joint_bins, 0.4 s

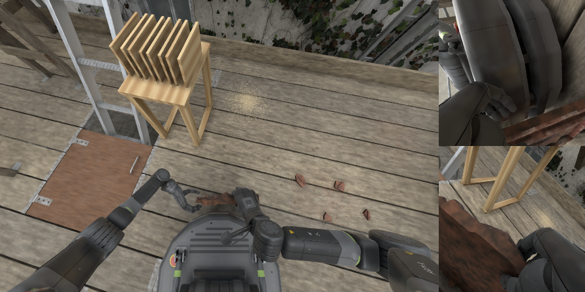R joints 37 41 -82 131 -20 -77 79, 313 -68 383, -4 10 -99, 98 19 -2, 13, tips 16 36 124, 21 65 127, 4 62 126, -14 60 122, -31 73 112. L joints 38 22 -41 51 88 -85 152, 324 112 205, 7 -85 -53, 100 4 7, 48, tips 15 -15 124, 21 -78 125, 4 -78 125, -12 -79 122, -28 -81 109. Torso joints 19. Base. Head 0 40. Camera 308 -1 1008, 36 0 -93, 0 -100 0

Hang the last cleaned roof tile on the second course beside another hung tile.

127 132 129 129 130 133 130 0 128 128 128 128 128 128 128 128 128 128 128 128 128 128 128 131 125 126 125 127 126 130 127 128 128 128 128 128 128 128 128 128 128 128 128 128 128 128 128 128 128 128 128 128
